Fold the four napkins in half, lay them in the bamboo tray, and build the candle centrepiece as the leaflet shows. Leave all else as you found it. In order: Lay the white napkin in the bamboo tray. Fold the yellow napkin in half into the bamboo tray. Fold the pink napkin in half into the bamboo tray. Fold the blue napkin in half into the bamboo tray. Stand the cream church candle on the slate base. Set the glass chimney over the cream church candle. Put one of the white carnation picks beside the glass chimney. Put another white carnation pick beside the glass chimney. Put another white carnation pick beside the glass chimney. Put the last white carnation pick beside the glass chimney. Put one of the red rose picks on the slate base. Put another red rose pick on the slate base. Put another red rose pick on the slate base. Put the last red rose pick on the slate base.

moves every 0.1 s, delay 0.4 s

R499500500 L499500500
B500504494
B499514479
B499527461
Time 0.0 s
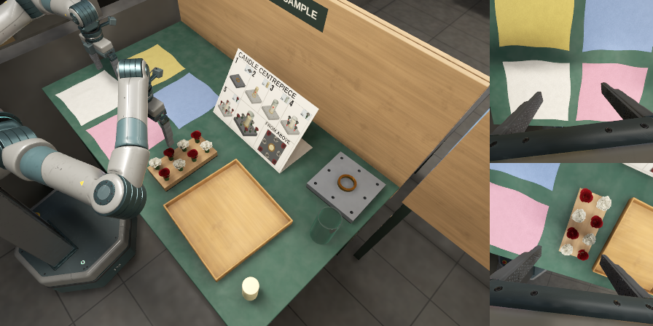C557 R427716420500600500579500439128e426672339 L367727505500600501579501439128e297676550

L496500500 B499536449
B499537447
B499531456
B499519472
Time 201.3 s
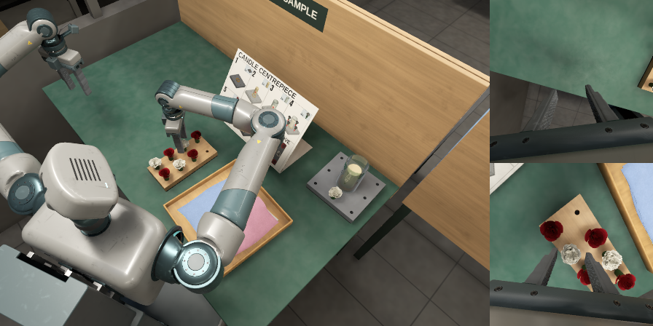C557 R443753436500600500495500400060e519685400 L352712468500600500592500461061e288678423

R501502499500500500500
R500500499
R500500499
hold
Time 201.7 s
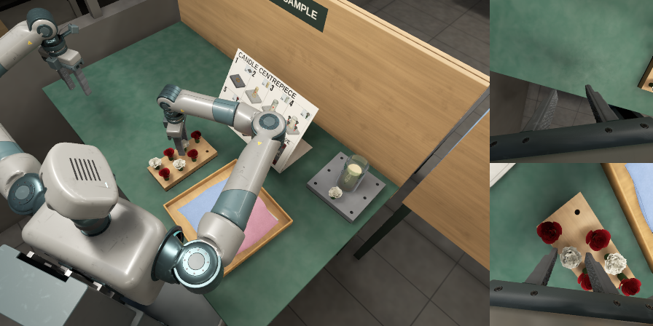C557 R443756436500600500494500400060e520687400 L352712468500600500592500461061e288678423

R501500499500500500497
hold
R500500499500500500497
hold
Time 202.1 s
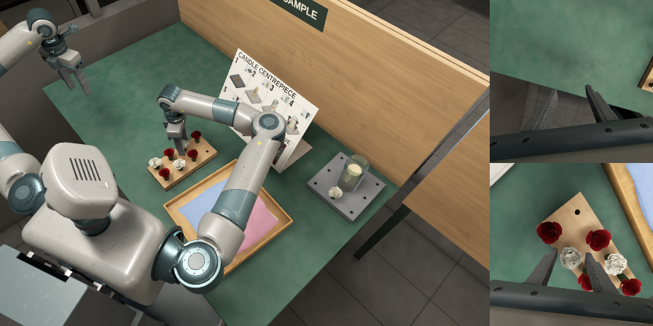C557 R443756436500600500494500400060e520687400 L352712468500600500592500461061e288678423

R500500499501500500497
hold
R501501499500500500497
hold
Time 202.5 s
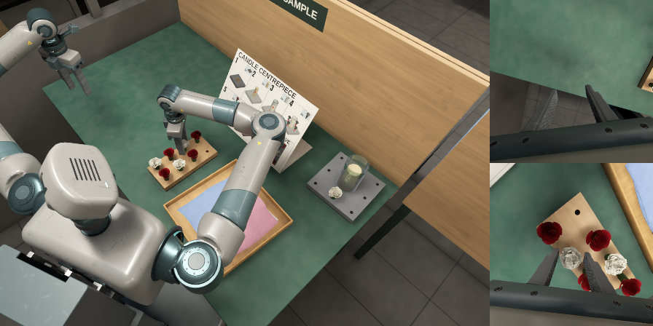C557 R443756436500600500494500400054e520687400 L352712468500600500592500461061e288678423

R500501499500500500497
hold
R500500499500500500497
hold
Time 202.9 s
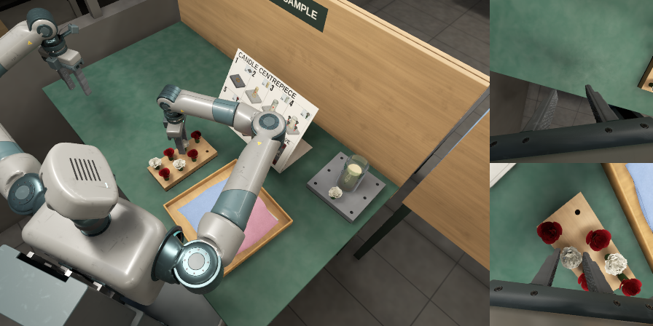C557 R443756436500600500494500400048e520687400 L352712468500600500592500461061e288678423

hold
hold
hold
hold
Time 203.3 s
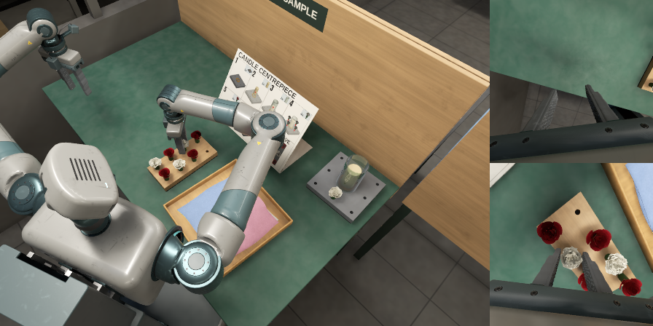C557 R443756436500600500494500400046e519687400 L352712468500600500592500461061e288678423

R501495498
R501489498
R501480499
R500473499
R500464499
R501458498
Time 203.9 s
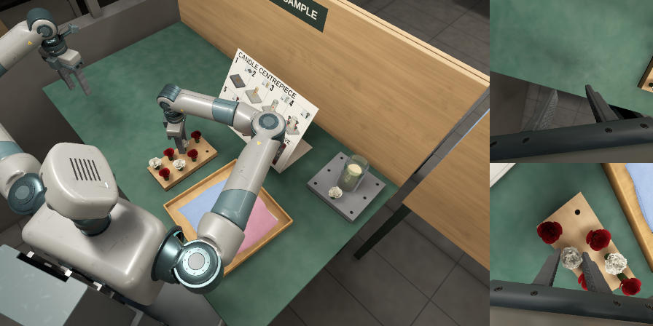C557 R443755436500600500494500400046e519687400 L352712468500600500592500461061e288678423

R507458494500499500500
R515462489501498500500
R526469482501497500500
R535475476500497500500
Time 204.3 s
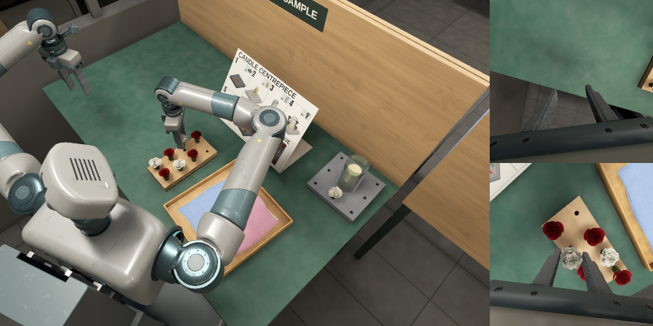C557 R443744436500600500494500400046e519680399 L352712468500600500592500461061e288678423

R540483475500497500500e539489475
R541489476500497500500
R542492478500496500500
R542494478499496500500
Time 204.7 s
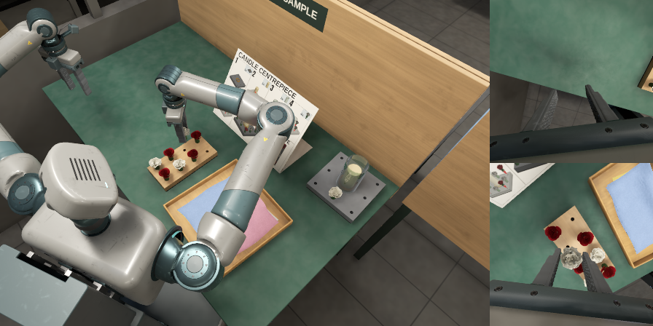C557 R450732431500600501497501400046e526673395 L352712468500600500592500461061e288678423

R544495479
R545497480499497500500
R546497481500497500500
R547497482500496500500
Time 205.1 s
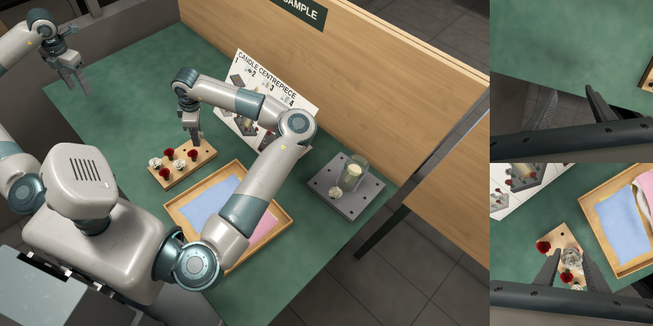C557 R464728424500600501501501400046e540671386 L352712468500600500592500461061e288678423

R547497483
R548498484499497499500
R548498485499497499500e529504464
R548498485500496499500e527503463
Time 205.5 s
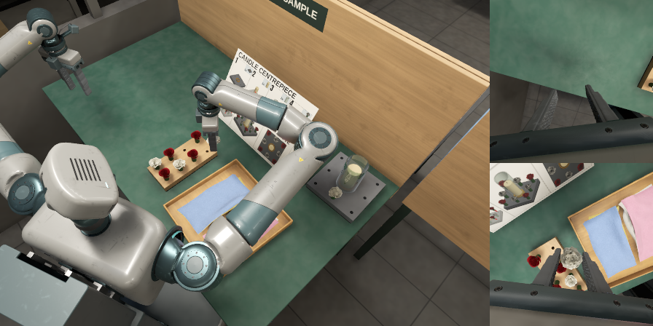C557 R477727418499600501504501400046e549673378 L352712468500600500592500461061e288678423

R548498486500496500500e526504462
R547499487500496500500e524504462
R547499489500496500500e521505464
R547499490500496500500
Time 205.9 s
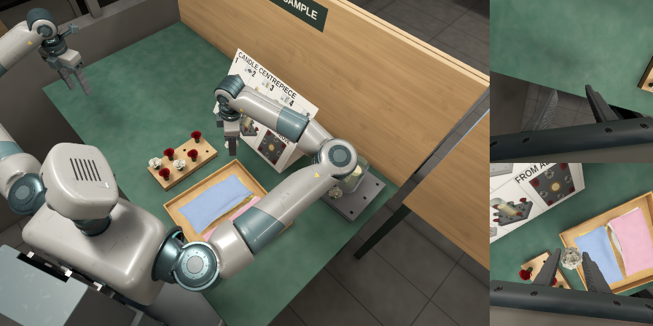C557 R495726413500600501509501400046e562675362 L352712468500600500592500461061e288678423

R548499490500496499500
R549499489500495499500
R550499490500494499500
R547499491500495500500
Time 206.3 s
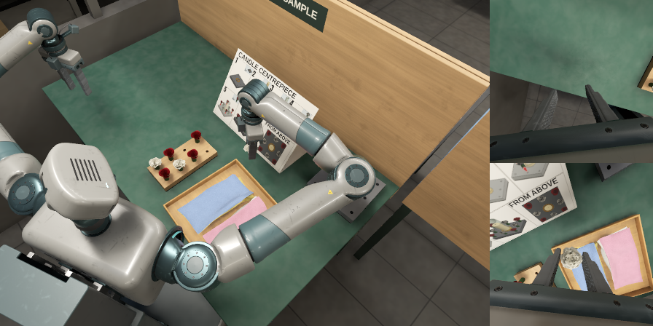C557 R511725409499600501514501401046e570677350 L352712468500600500592500461061e288678423

R534500493500496500500
hold
R505500498
R500500499500500499500
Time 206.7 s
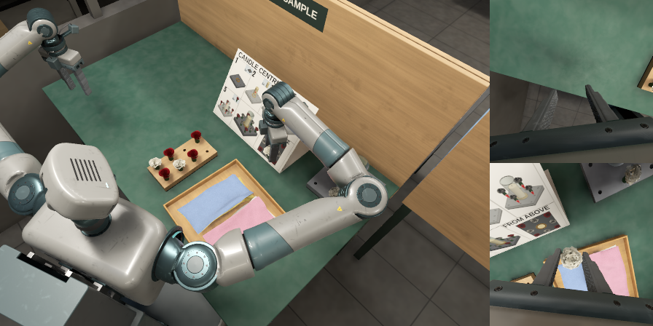C557 R528725406499600501520501402046e575679338 L352712468500600500592500461061e288678423

hold
hold
R517500498500498500500
R533499497500496500500
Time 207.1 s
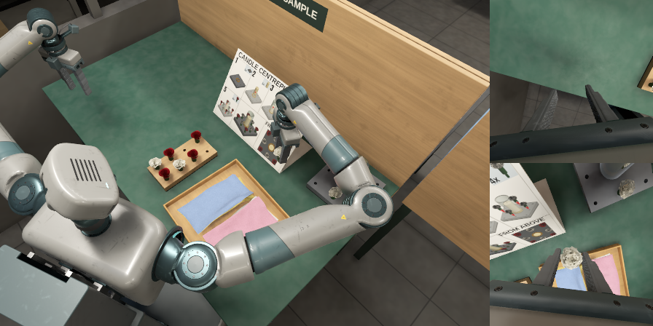C557 R533725405499600501522501402046e577680335 L352712468500600500592500461061e288678423

R547499496500495500500
R549500497500495500500e506502479
R549500499500495500500
R547499502500495499500
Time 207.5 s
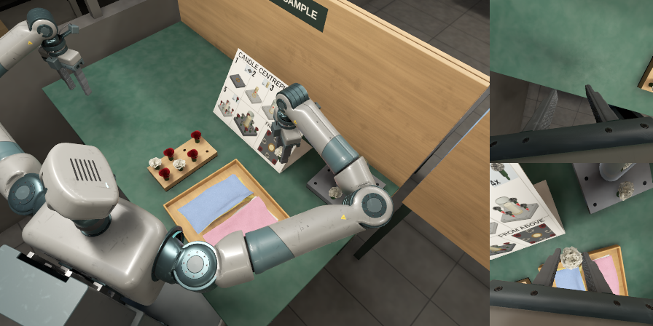C557 R537725405500600500523501403046e577681333 L352712468500600500592500461061e288678423

R546500506500494499500
R544500509500494499500
R543501514500495499500
R542500519501495499500
